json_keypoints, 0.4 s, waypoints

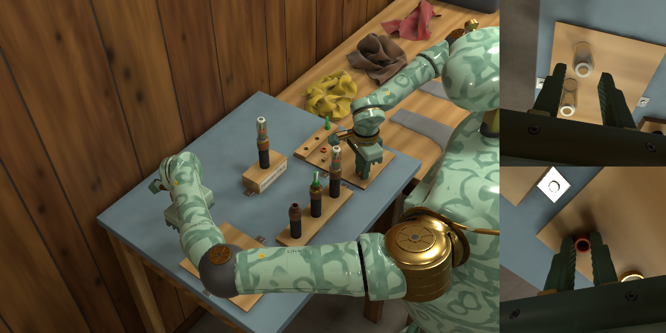R 400 -197 14, 0 0 -100, 86 -51 0, 17. L 569 274 90, 0 0 -100, -2 -100 0, 36. Base. Camera -116 784 1097, 50 -52 -69, -77 -63 -8
{"right": {"points": [400.1, -197.6, 134.1, 383.9, -187.9, 14.1, 416.0, -206.7, 14.0]}, "left": {"points": [569.2, 274.6, 210.2, 568.5, 246.5, 90.2, 569.6, 302.4, 90.1]}, "base": [0.0, 0.0, 0.000]}

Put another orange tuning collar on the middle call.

{"right": {"points": [400.4, -196.5, 175.7, 391.6, -191.3, 55.7, 409.2, -201.0, 55.7]}, "left": {"points": [569.2, 274.8, 210.1, 568.5, 246.7, 90.2, 569.6, 302.5, 90.1]}, "base": [0.0, 0.1, 0.000]}
